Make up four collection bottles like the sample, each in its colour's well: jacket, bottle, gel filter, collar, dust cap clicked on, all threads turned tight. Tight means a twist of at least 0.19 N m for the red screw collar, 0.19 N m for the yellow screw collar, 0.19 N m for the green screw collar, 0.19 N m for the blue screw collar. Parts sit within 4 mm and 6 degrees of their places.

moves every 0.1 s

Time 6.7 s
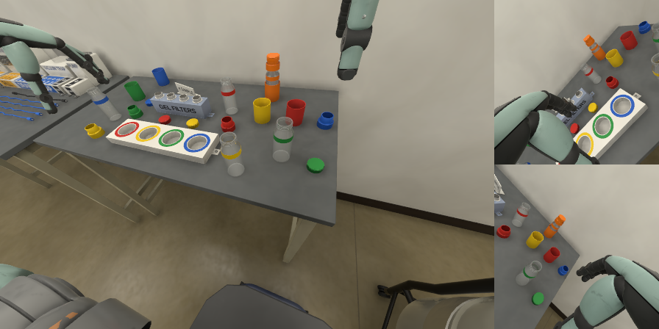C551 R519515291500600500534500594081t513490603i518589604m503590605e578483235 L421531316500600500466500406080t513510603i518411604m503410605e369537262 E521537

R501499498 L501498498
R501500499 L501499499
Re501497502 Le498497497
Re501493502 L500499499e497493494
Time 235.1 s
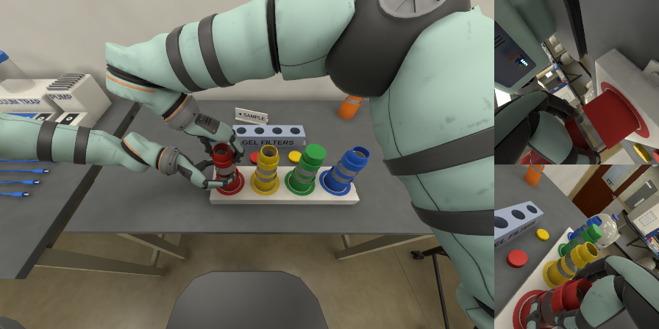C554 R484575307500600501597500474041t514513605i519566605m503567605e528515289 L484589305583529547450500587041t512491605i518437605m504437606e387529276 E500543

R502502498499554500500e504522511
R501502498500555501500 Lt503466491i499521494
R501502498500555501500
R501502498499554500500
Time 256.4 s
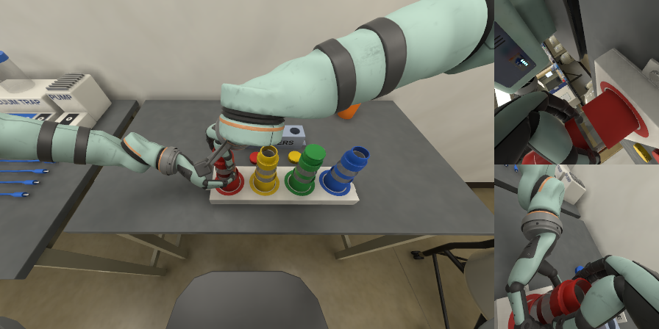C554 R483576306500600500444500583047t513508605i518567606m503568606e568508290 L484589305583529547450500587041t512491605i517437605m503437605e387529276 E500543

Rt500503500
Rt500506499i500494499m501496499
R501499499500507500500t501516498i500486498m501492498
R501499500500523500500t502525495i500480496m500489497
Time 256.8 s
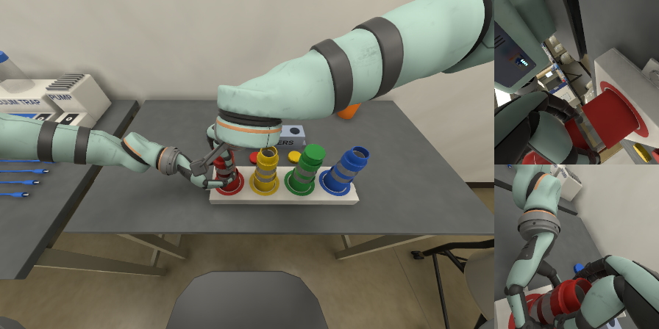C554 R483576306500600500448500586044t512510604i518566605m504567605e566508290 L484589305583529547450500587041t512491605i517437605m503437605e387529276 E500543

R501498500500538500500t503526495
R500498499500547500500t503528494i499481496m500489498
R500499499500551499500
R501499499500552499500
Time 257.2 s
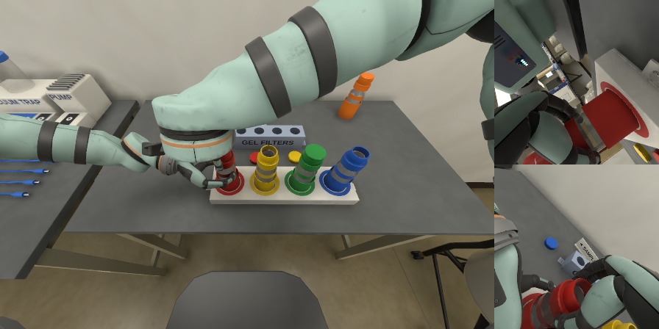C554 R484576306500600499522501598042t512511605i519565605m503566605e550503288 L484589305583529547451500587041t512491605i517437605m503437605e387529276 E500543

R502499499500552500500e459504495
R502499499500552500500
R502499499500552499500
R501499499500552499500
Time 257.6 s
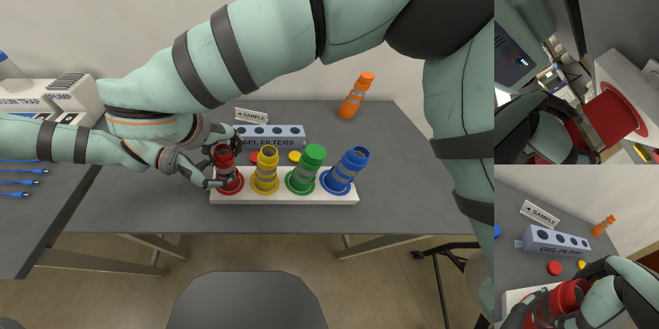C554 R484576307500600500585500552042t512511605i519565605m503566605e533505285 L484588305583529547450500587041t512491605i517437605m503437605e387529276 E500543

R501499498500552500500
R502499498500552500500e484520505
R502499499500551500500
R502499499500551500500
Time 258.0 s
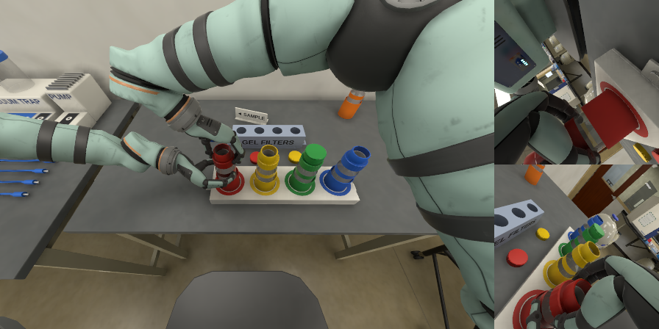C554 R484576306500600500597500475042t512510605i519565605m503565605e526512286 L484588305583529547450500587041t512491605i517437605m503437605e387529276 E500543

R502499498500551501500t504528494
R501499498501551501500
R502499498500547500500e523529519
R502499499500540500500
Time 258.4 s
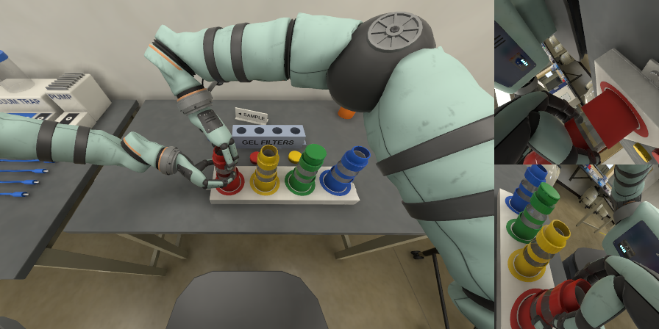C554 R484576306500600500560500420042t513510605i519565605m503565605e533523293 L484588305583529547450500587041t512491605i517437605m503437605e387529276 E500543

R502498499500529500500t502517497i499489498m500494499
R501498498500514500500t500503500i500498500m500499500
R501498498t500499500i500501500m500501500
R501498498501500501500t500499500i500502500m500501500
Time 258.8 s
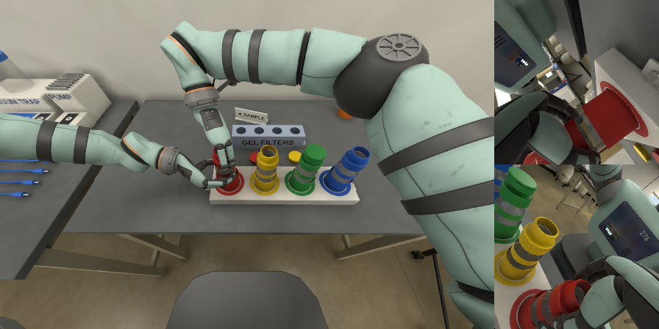C554 R484576306501600500537499407046t512508605i519567605m503567606e538527296 L484588305583529547450500587041t512491605i517437605m503437605e387529276 E500543

R501498499t500499500i500502500m500502500
Rt500498500i500502500m500502500
Rt500494500i500506500m500507500
Rt500495500i499506500
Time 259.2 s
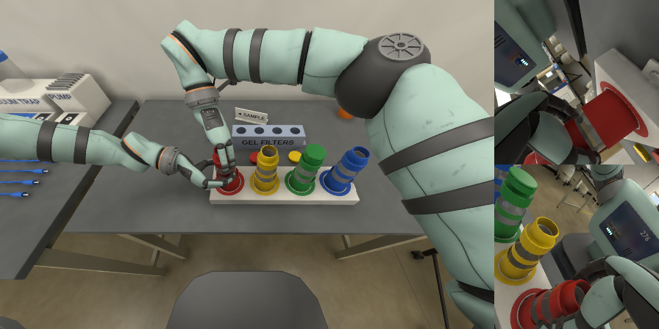C554 R484576306500600500537500407054t512505605i519571605m503572606e538527296 L484588305583529547450500587041t512491605i517437605m503437605e387529276 E500543

Rt500497500i499505500
Rt500500499
R501498498t500501500
R501498498500489500500
R501500499500472500500
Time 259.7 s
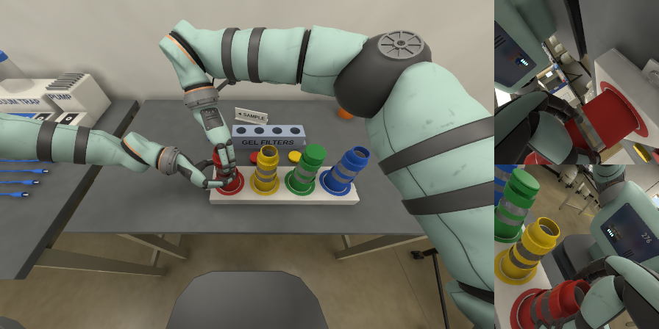C554 R484576306500600500543500410058t512504605i518574605m503574606e537526296 L484588305583529547450500587041t512491605i517437605m503437605e387529276 E500543

R500500499500459500500
R500499498501452500500
R500499498501449500500
R501499499500449500500
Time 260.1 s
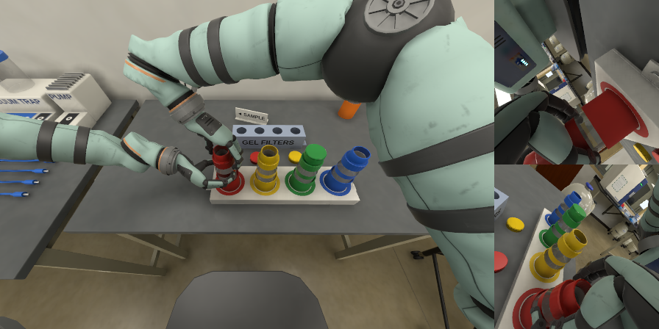C554 R484576306500600500591500459058t512504605i518574605m503574606e527515288 L485588305583529547450500587041t512491605i517437605m503437605e387529276 E500543

R501498500500449500500
R501498499500448500500
R501498498500449500500e516485498
R500498498500449501500
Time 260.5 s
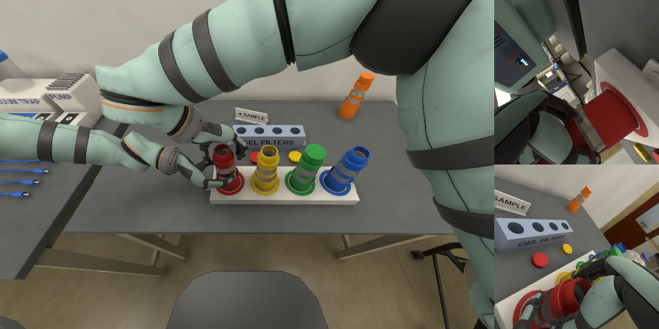C554 R484576306500600500593500537058t512504605i518574605m503574606e530507285 L485589305583529547450500587041t512491605i517437605m503437605e387529276 E500543

R500499499500449501500
R500499499500450500500 Lm502514495
R501498498500450500500e535497507
R501498498500449501500
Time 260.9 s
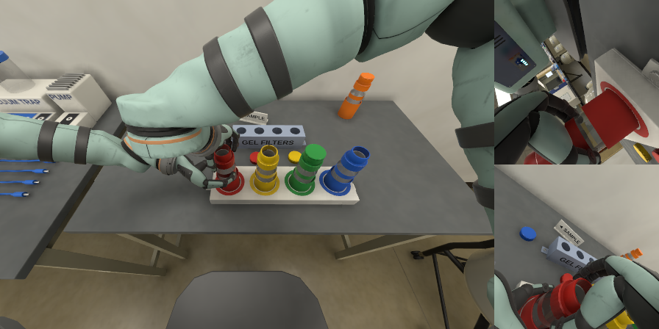C554 R484577306501600500538500592058t512504605i518574605m503574606e543503287 L484589305583529547450500587041t513491605i517437605m504437605e387529277 E500543

R501498499500449501500
R501499498500449500500t500499500m500499500
R501499498500455500500t500503500i500495500m500495500
R501499499499464501500
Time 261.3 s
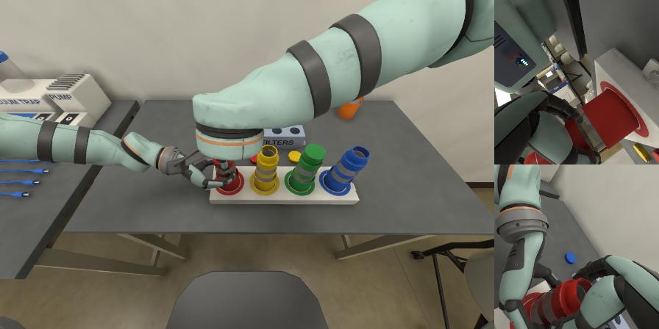C554 R483576306501600501463500593057t512504605i518573605m503573606e561506290 L484589305583529547450500587041t513491605i518437605m505437605e387529276 E500543

R501499500499477501500i500495500m500495500
Rt500503500i500495500m500495500
Rt500503500i500495500m500495500
R500498499500500500500t500503500i500495500m501500500
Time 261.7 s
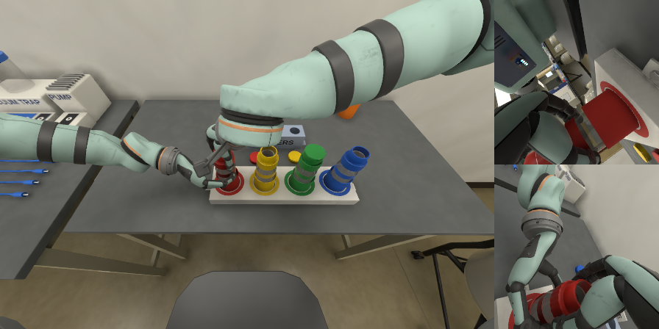C554 R483576306500600500445500583048t513507605i518568605m503568606e567509290 L484589305583529547450500587041t512491605i518437605m505437605e386529276 E500543

Rt500503500i500501500
Rt500499500i500499500m500499500 Lt504466492
Rt501510499i499492499m500494499
R501499499500511500500t501520497i499485498m500491498
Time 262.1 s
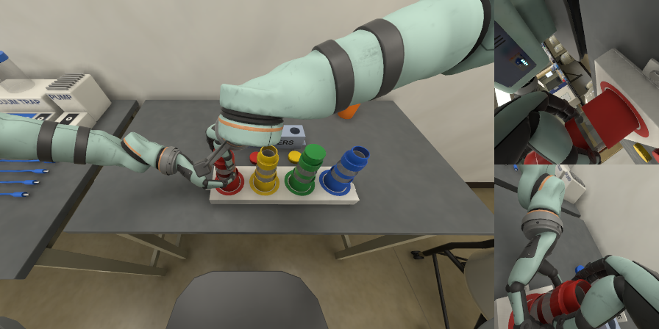C554 R483576306500600500445500583045t513510605i518567605m503568606e567509291 L484589305583529547450500587041t513491605i518437605m505437605e387529276 E500543

R501499499500528500500t502527494i499481496m500489497
R501498499500540500500
R500498499500547500500t502527493i499480495m500487497
R500498499500550500500
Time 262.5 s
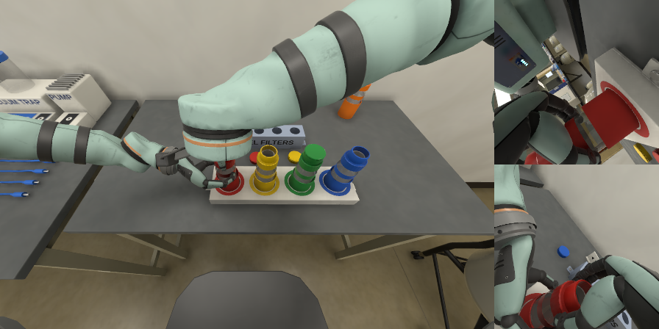C554 R483576306500600500497500600042t513512604i518565605m503567605e553504289 L484588305583529547451500587041t513491605i518437605m505437605e387529276 E500543

R501498499500551499500t502527494
R502498499500551499500
R502499499501551500500e465509497
R502499499501551500500
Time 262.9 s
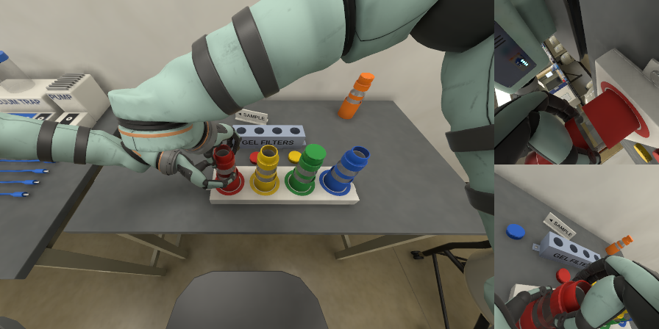C554 R484577307500600500568500573042t513511605i518565605m503566605e536504286 L484589305583529547451500587041t513491605i518437605m505437605e387529277 E500543

R502498498500551500500
R502498498500548500500 Lt505466491m499514495
R501499498500545500500
R501499498500543500500
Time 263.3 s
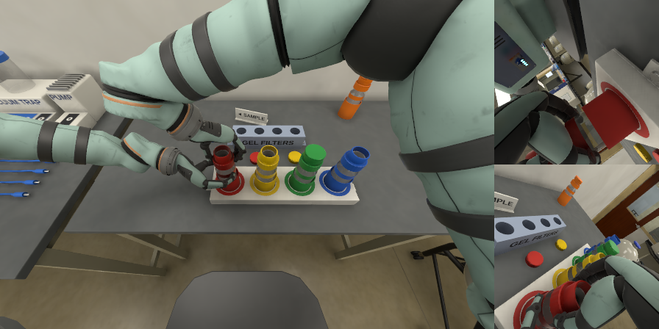C554 R484577307500600500600500508042t512511605i518565605m503566605e527510286 L484589305583529547451500587041t513491605i518437605m504437605e387529276 E500543

R502499498500541500500
R502499498500539501500
R501499498500536501500t506528493i499483496e506518511
R501499499500532500500
